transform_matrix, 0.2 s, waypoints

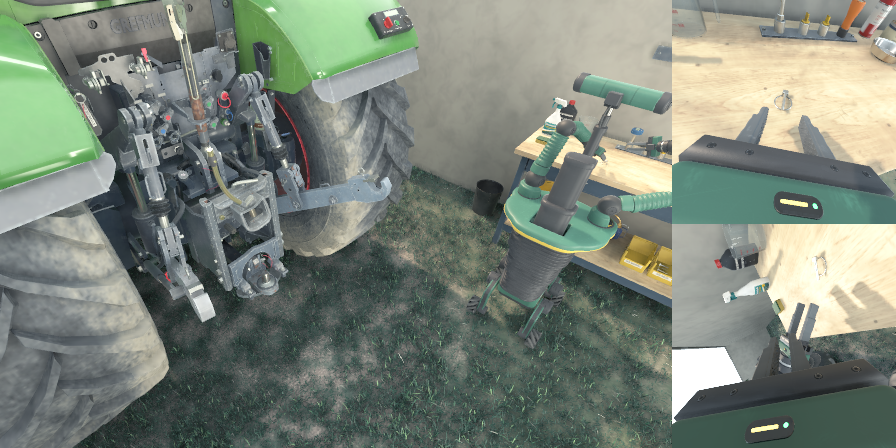R 551 -133 209, 27 87 -41, -23 -35 -91, 17. L 600 -11 73, 73 -31 -61, -39 -92 0, 51. Base. Camera -2114 -213 1249, 57 53 -63, 68 -73 0
right matrix: 0.935 -0.233 0.266 0.551 -0.336 -0.350 0.874 -0.133 -0.111 -0.907 -0.406 0.209; gripper: 0.017
left matrix: 0.564 -0.395 0.725 0.600 -0.241 -0.919 -0.313 -0.011 0.790 0.002 -0.613 0.073; gripper: 0.051
base: 0.000 0.000 0.000

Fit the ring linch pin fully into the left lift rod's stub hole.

right matrix: 0.935 -0.234 0.266 0.551 -0.336 -0.350 0.874 -0.133 -0.111 -0.907 -0.406 0.209
left matrix: 0.565 -0.395 0.725 0.602 -0.241 -0.919 -0.313 -0.012 0.789 0.002 -0.614 0.071
